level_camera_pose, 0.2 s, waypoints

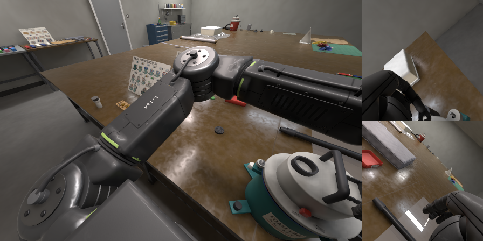R 569 214 111, 11 97 24, 40 -26 88, 81, tips 13 -10 103, 18 89 104, 3 90 105, -11 90 102, -24 88 86. L 335 277 27, -1 100 1, -86 -2 51, 6, tips 15 -26 91, 15 -50 92, 5 -38 54, -8 -35 48, -18 -35 44. Base. Head 36 43. Camera 567, 0 68 73, 100 0 0
R642554278511597524540474588081t500500500i500500500m500500500r500500500l500500500 L584569257499600501414498551006t500500500i500500500m500500500r500500500l500500500 B500500500 E500500

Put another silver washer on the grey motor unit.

L589583251500600501419500559000t500496498i501504498r500501501
